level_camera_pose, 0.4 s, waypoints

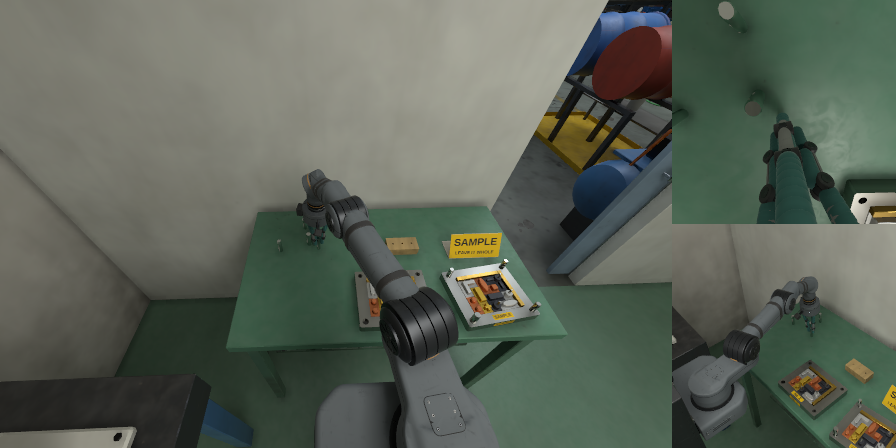R -71 814 700, -3 100 8, 67 -4 74, 15. Base. Camera 1696, 0 72 70, 100 0 0
R482704425497600508567496574015 B500500500

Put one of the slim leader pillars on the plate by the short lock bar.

R491693418497600507559496581006
